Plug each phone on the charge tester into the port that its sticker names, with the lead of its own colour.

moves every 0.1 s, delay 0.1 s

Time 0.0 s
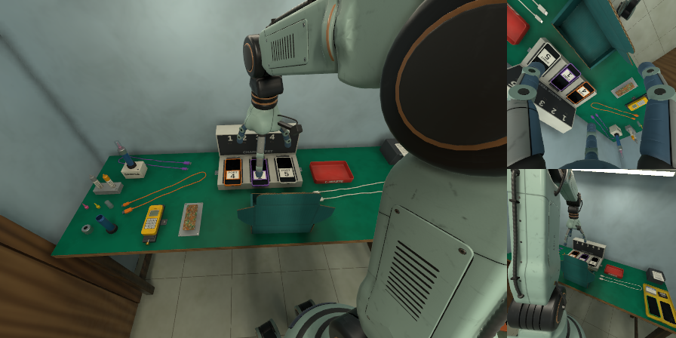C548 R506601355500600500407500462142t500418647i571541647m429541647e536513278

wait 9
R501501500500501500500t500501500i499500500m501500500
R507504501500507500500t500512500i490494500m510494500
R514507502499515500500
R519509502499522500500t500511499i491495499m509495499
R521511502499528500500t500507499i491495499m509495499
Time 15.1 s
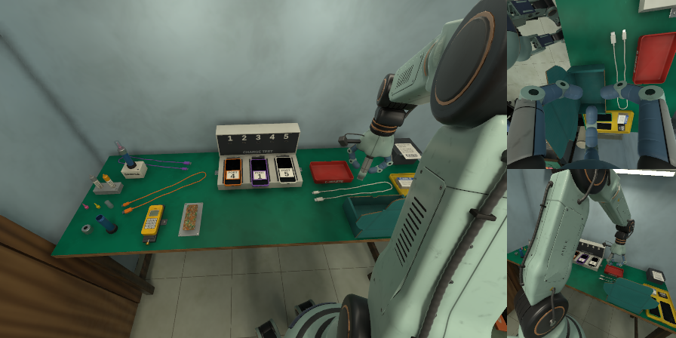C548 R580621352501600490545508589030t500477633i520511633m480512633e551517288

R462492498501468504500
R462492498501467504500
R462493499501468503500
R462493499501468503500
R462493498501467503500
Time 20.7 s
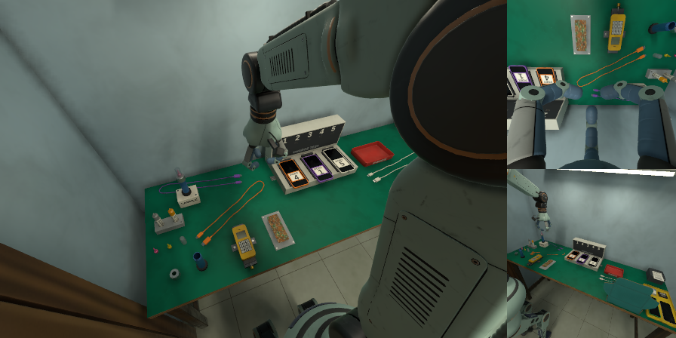C548 R505606350500600499401500517030t500477633i520511633m480512633e535513275

B508523490
B507520491
B506518493
B505515494
B504513495
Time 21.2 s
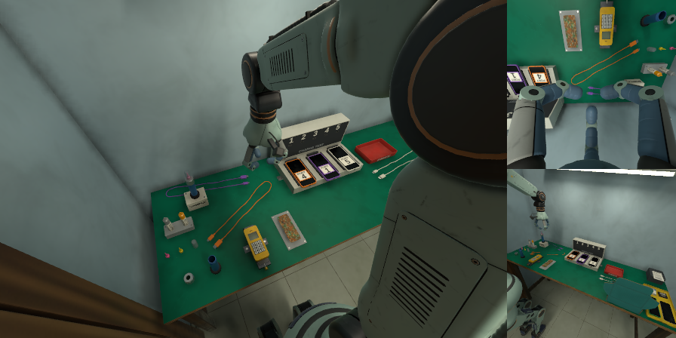C548 R505606350500600499401500517030t500477633i520511633m480512633e535513275

B503510496
B502507497
B501504498
hold
hold
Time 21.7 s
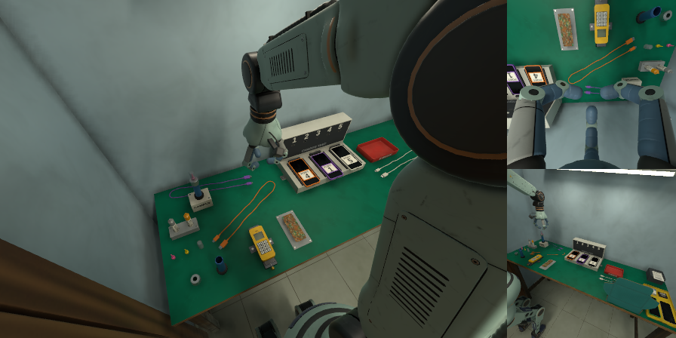C548 R505606350500600499401500517030t500477633i520511632m480512633e536513275

hold
R500503500
R500508499e500508500
R500515499e500517499
R501520499e500524499
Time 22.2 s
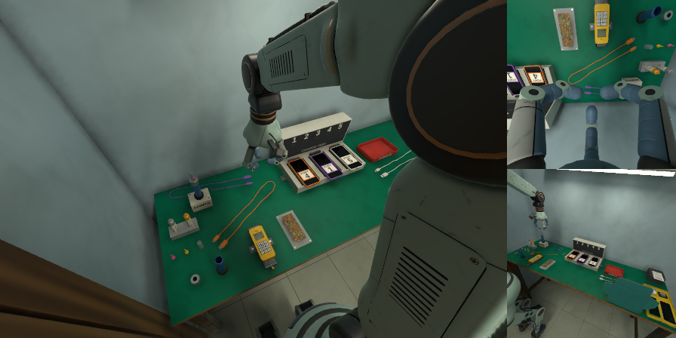C548 R506607349500600499401500517030t500477633i520511633m480512633e536514275

R500521499500500500500e500524500
R500525500e500523501
R500523501e500521501
R500521501e500520500
R500519500e500520500
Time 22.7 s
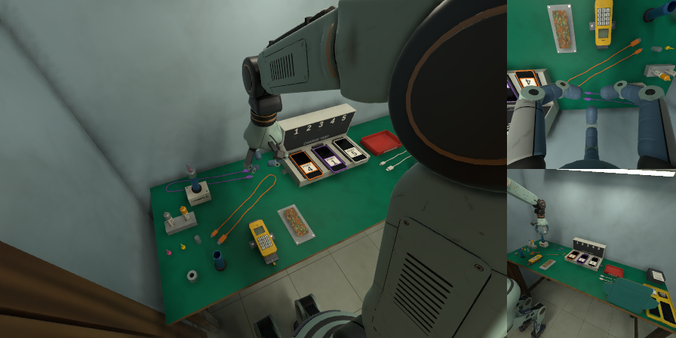C548 R506608349500600499401500517030t500477633i520511633m480512633e536515275

R500520500e500520500
R499520501e500520500
R499521501e500520500
R500520500e500520500
R500520500e500520500
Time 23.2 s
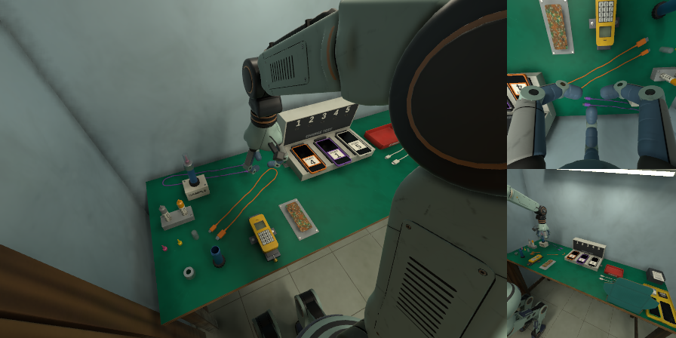C548 R506608348500600499401500517030t500477633i520511632m480512633e536515275

R500520501e500520500
R500520501e500520500
R500521500e500520500
R500519500e501520499
R500513500e501519497
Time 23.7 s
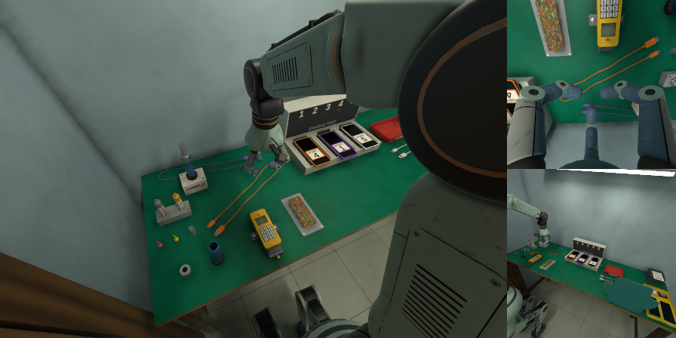C548 R507608346500600499401500517030t500477633i520511633m480512633e537515273

R500506499e501511497
R500501499
hold
hold
hold
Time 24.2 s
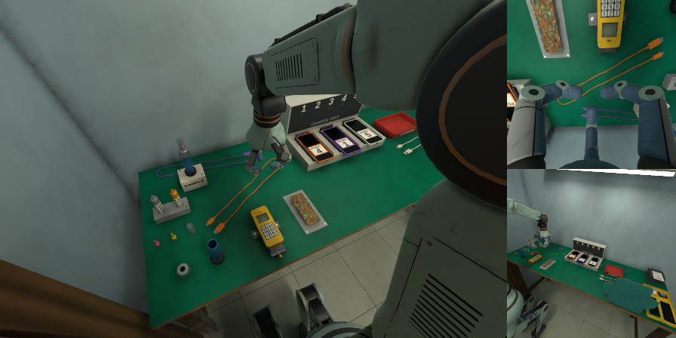C548 R507606345500600499401500517030t500477633i520511633m480512633e538513271

R499501499t500502500i499499500m501499500
R492502494t500502499i498499499m502499499
R483504487500500501500t500506497i492496496m508495496
R474506480496500503500t500502499i498499499m502498499
R468507475492499507500t500506498i492496496m508495496
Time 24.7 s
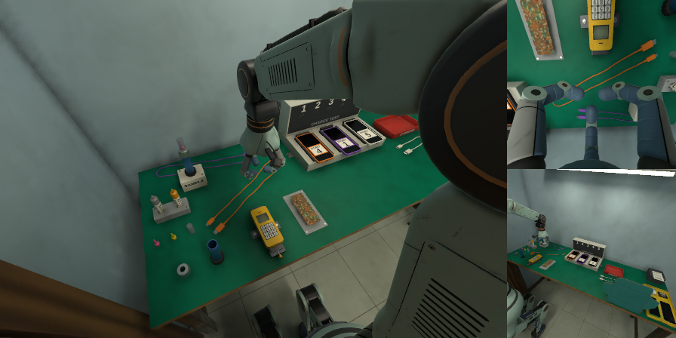C548 R500608340498600497401499517020t500481631i515509630m485509630e538513270

R461509471487498511500t500500501i499499501m501500501
R458511468484498513500t500504498i493496496m507496496
R461517471484499513500t500498502i504502503m496502503
R468524476486499511500t500498502
R479528484490499509500
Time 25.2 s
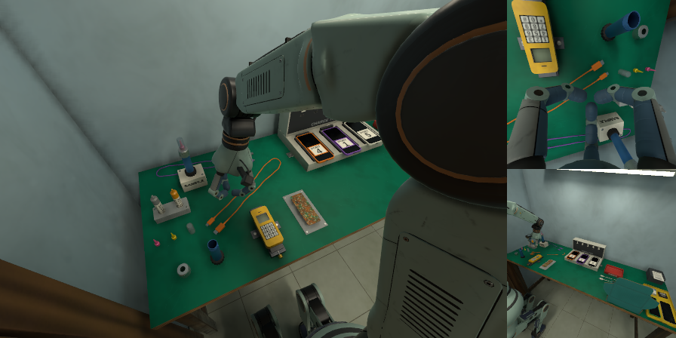C548 R480615324479594472403483516017t500482632i514508631m486508631e533516277

R488530491494499506500
R495525496497500503500
R499519499
R500510500
hold
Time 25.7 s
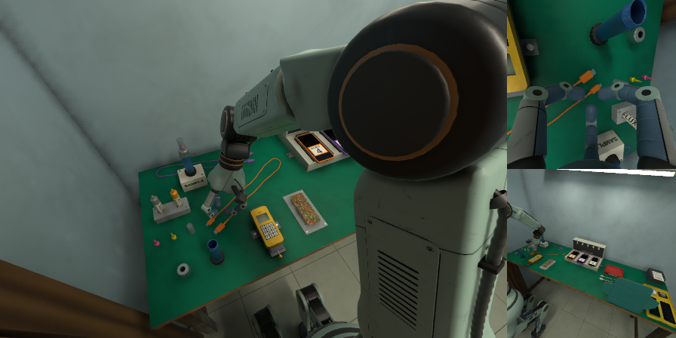C548 R476627321474591467404479517022t500481633i516510632m484509632e529519283

hold
hold
R502509496
R504519493
R503523493
R502523494
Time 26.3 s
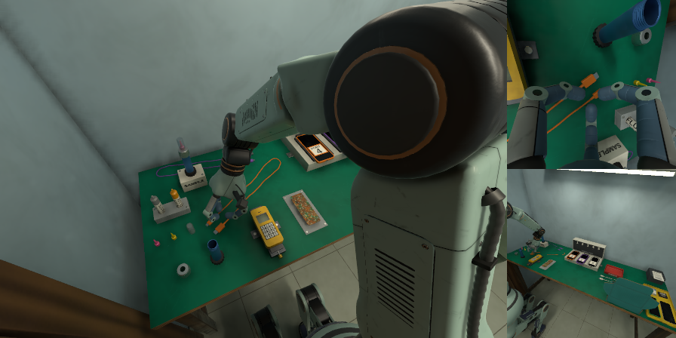C548 R477632320474591467404479517022t500481633i516510632m484509632e528520284

R502520496
R501514499
R500507500
hold
hold
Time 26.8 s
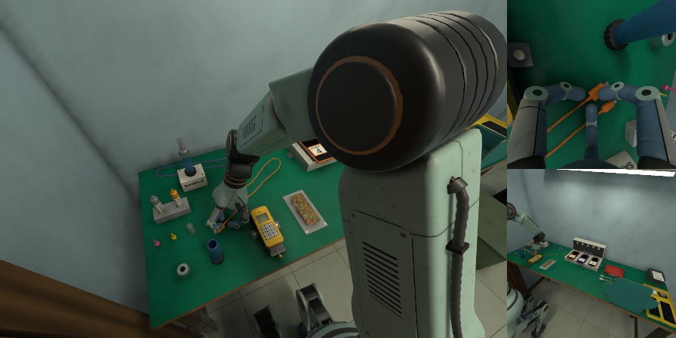C548 R477639318474591467404478517021t500482632i516510632m484509632e526522287

Rt500505500i496498500m504498500
R500502500
Ri496498500
R500502499t500504500i496497500m504497500
Ri496497500
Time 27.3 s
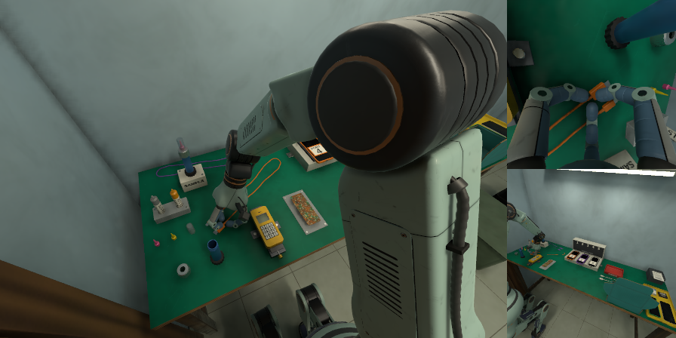C548 R477640319474591467404478517012t500487632i512507632m487508632e527522287

Rm503497500
Ri499499499m501499499
Rt500503498i496498498m504497497
Ri496498498
Rt500503498
R500502499
hold
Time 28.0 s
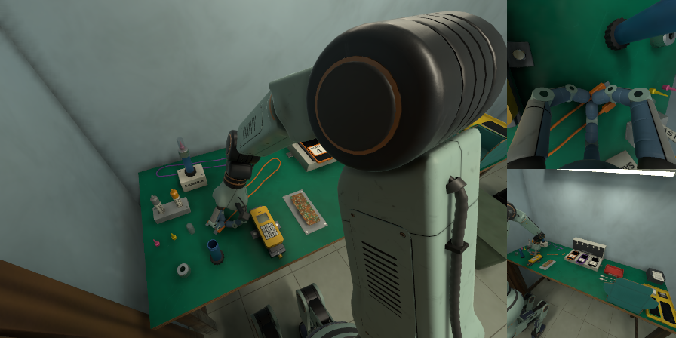C548 R478640319474591467404478517006t500489632i508505630m489507632e526522287

hold
R500503500
hold
Rm502498499
hold
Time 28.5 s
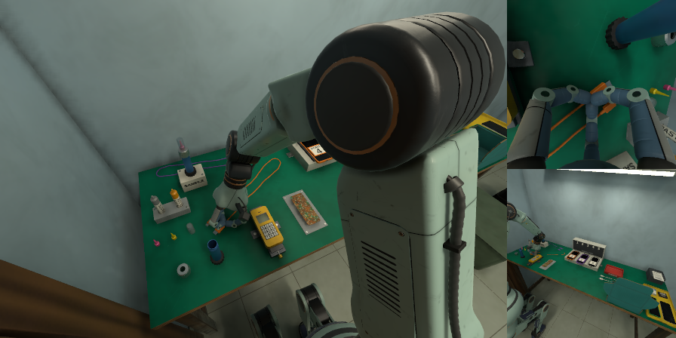C548 R478640319474591467404478517002t500491631i506504628m492506631e526522287

Rm502498499
R500499499t500502500
R500495499
R500492500t500501500
R501491502i500500502m501499500
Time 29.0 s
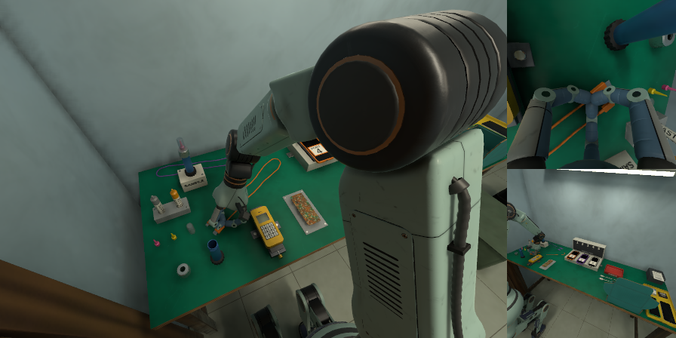C548 R478638318474591467404479517002t500491631i506504629m492505631e527522286

R501489503
R501486503i500500501m501499499
R502484502
R503483502t500502500
R502486502
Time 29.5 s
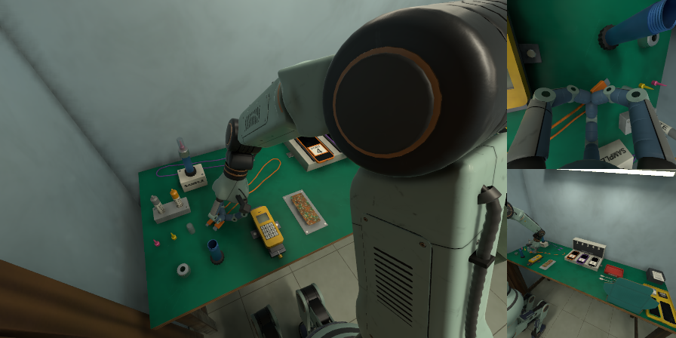C548 R479631320474591467404479517002t500491632i507504631m492505632e529519283

hold
R500499501m502499499
hold
R500500500i500500501m501499500
R500499500i500499500
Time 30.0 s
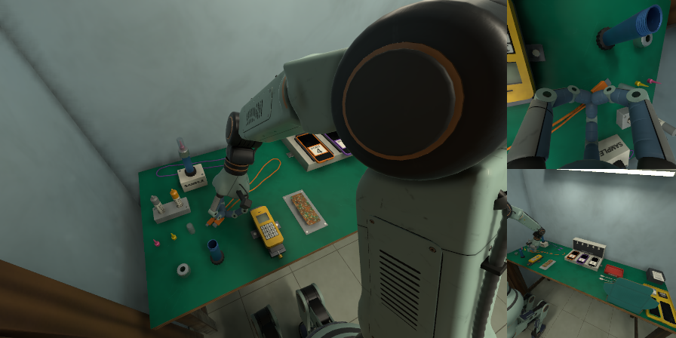C548 R479629320474591467404479517002t500492632i507505631m492505632e530519282

R500492500t500502499i498498499m504498498
R500482500500501500500t500503498i497498498m504497497
R505471504501505499500i497498498
R513465509501509498500m504497497
R526469518501513497500i497498498m505497497
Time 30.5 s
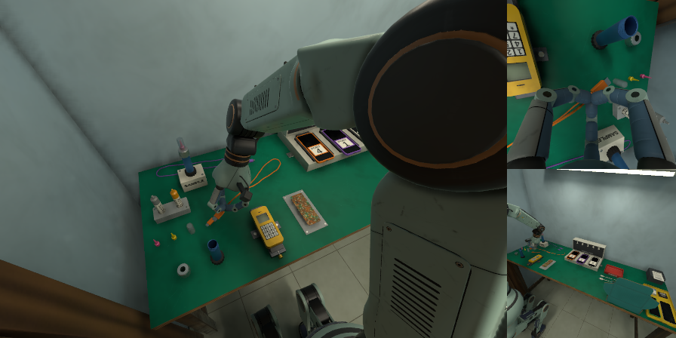C548 R482617322473591470405480524001t500492632i506504631m492505632e534516276

R538478527502516496500t500504497i496497497m506496496
R546487533502519496500t500505497i495497497
R549493535502522496500t500506496i494496496m507495494
R550496535502524496500i493496495m508495493
R549496534503525496500t500507495i492495494m510494493
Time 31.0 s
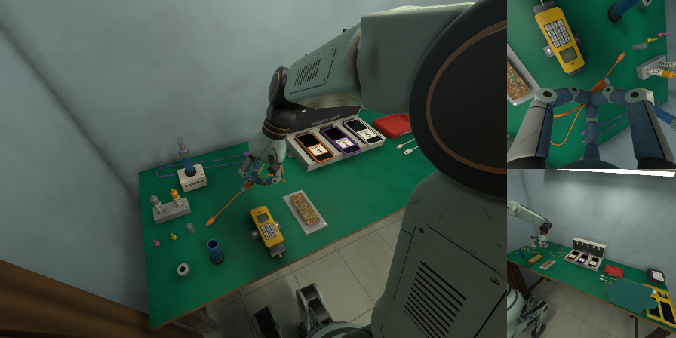C548 R506610339470594484419484557000t500492632i505504631m492505632e540514273

R549497534503527497500
R549497535503528499500
R549497535502529500500t500508495
R549497535502530501500
R549497535502530502500
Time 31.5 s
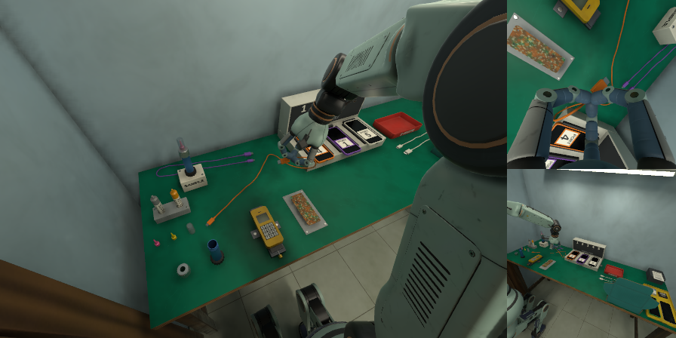C548 R532608358467594504459482589000t500492633i505504631m492505633e544515277

R550497535502529504500
R550497535502529505500
R549497534502529506500
R548497534502527507500
R549498534501526508500
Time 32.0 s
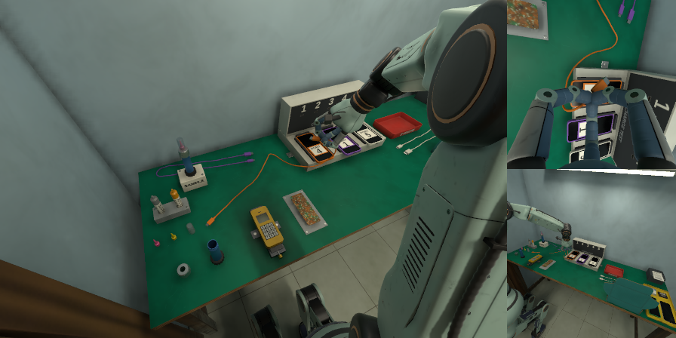C548 R560605378465590525513478597000t500492633i505504631m492505633e552519287

R549498535501525508500
R549497535501523509500
R547497534501521509500
R547497534501519509500
R540500534502515507500
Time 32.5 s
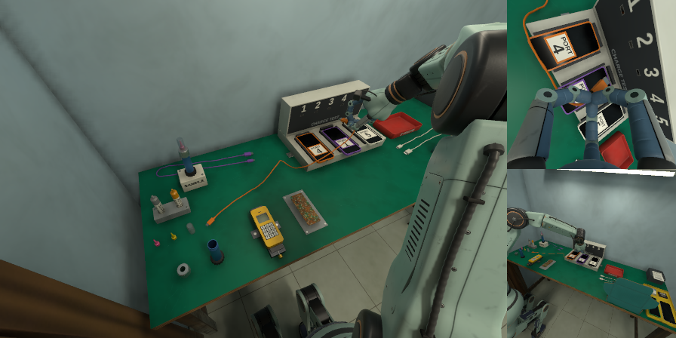C548 R586603397463584540554484582000t500492633i505504631m492505633e566529300

R532505536502512506500
R519509534501509505500
R506512530501506503500
R498512523501503501500
R495510517t500507495i493495495m509494493
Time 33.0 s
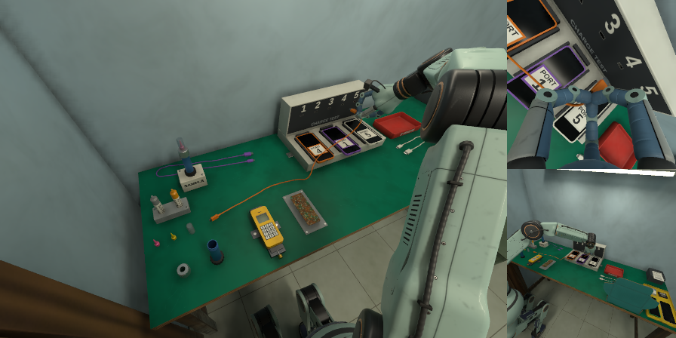C548 R595608413463581546567488573000t500492633i505504631m493505633e575542311

R496506509t500506496i495496496m507495494
R498503503
hold
hold
R497498503503502498500
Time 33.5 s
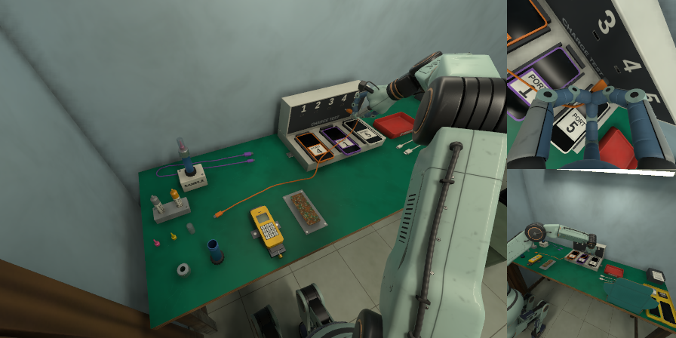C548 R594610416463580547567488573000t500492633i505504631m492505633e575544313

R494497506506504497500
R492498507506504497500
R494499507504503497500
hold
R499499501
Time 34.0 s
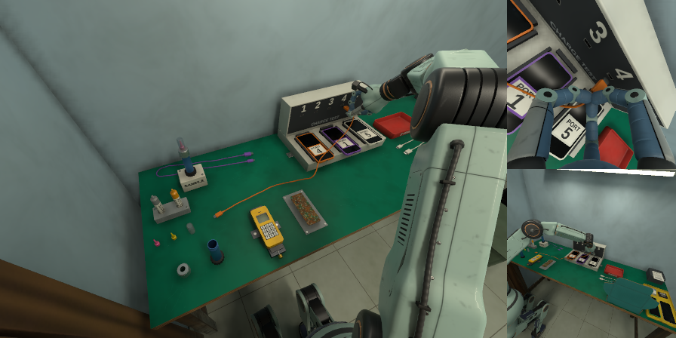C548 R592609419470578555570479568000t500492633i505504631m492505633e571540311

hold
hold
R499500502
R499500504
R498500504500499501500
R498500503501499501500
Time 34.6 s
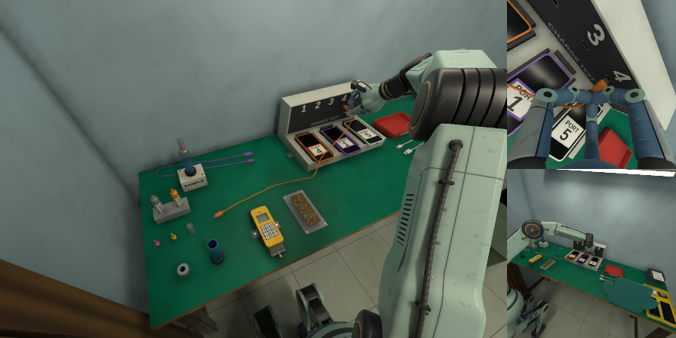C548 R591608420470578555570479568000t500492633i505504631m492505633e571541311

R499500503503500501500
R498500504505499502500i494496496m508495494
R498501505506499503500t500507495i493495495m509494493
R498501505506499503500t500508495i492495494
R497501506505499502500m510494492
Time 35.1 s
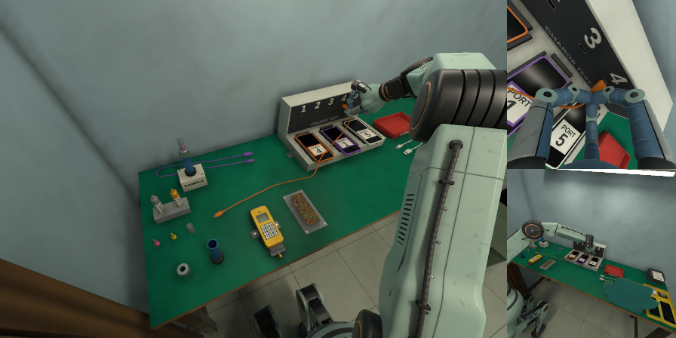C548 R591608422466573560570477568000t500492633i505503631m492505633e571541311

R497501507503499502500
R496501508
R496502508
R495502509501500500500
R495502509
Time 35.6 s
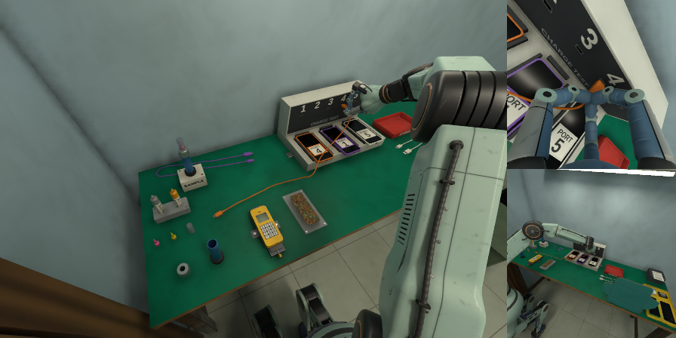C548 R590608423464570562570476567000t500492633i505503631m491504632e572542312

hold
hold
R498501503t500509494
R500501500t500505496i496497496m507497495
R501501499t500497498i505502499m499502498
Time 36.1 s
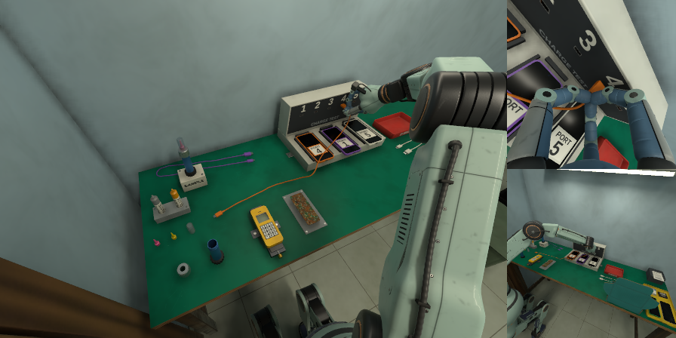C548 R590608423464569563570475567000t500491633i505503631m491504632e572542312

R501500499t500491499i511506501m493505500
R501498498t500489500i511506502m492506501
R501495497
R502490495t500497501
R504484493
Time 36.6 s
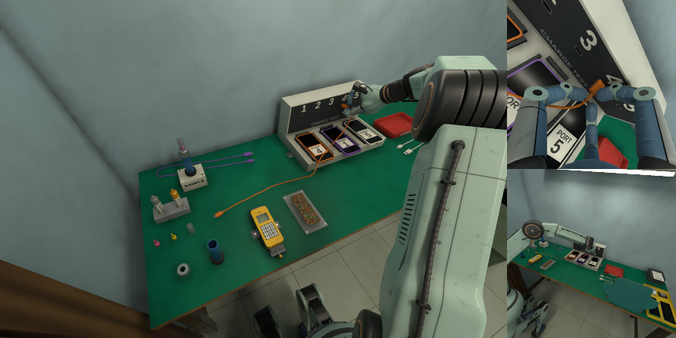C548 R591607422464569563570475567021t500481632i515509632m484509632e572540310

R505477490
R505475488
R503484492
R502495497
hold
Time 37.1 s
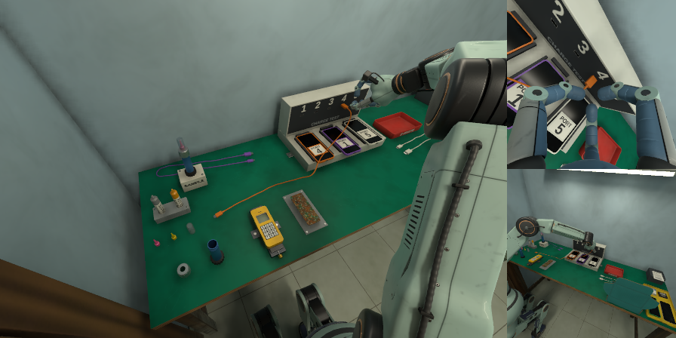C548 R593597418464569563570475567022t500481633i516509633m484510633e571536306

hold
R491501494
R482502487500499499500
R473502480499496497500
R466503475499493494500
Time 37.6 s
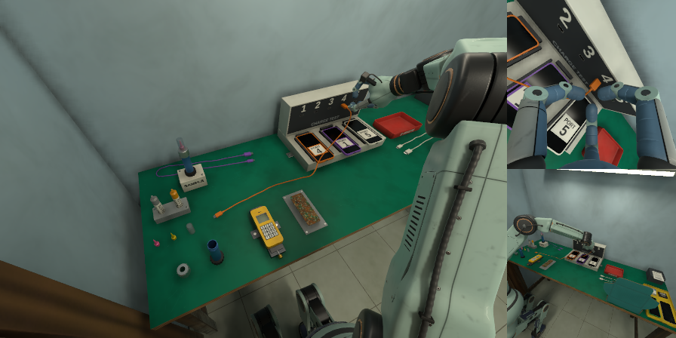C548 R588598414464570562569474568022t500481633i516509633m484510633e567531302

R459505471498490491500
R453505467497487489500
R451505465497484488500
R452505465497481488500
R451505465497479488500
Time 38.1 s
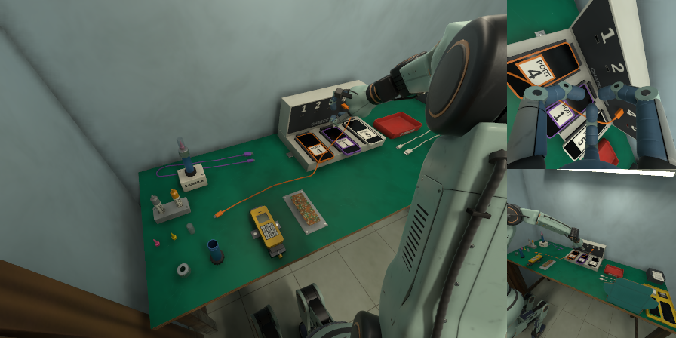C548 R564601396465578551545466583022t500481633i516509633m484510633e553520289

R452505466496478488500
R451505466496476488500
R450506465496475488500
R451506465496474490500
R452505466495473491500
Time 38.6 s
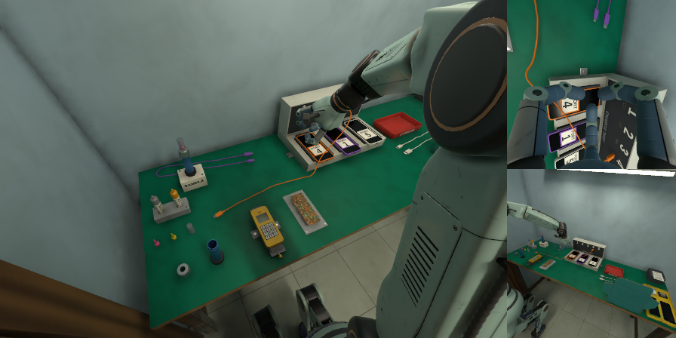C548 R537605377467589531498466594022t500481633i516509633m484510633e544515278

R451505466495472492500
R450506465495472494500
R450506465495473496500
R450506465495473497500
R451506465496474498500
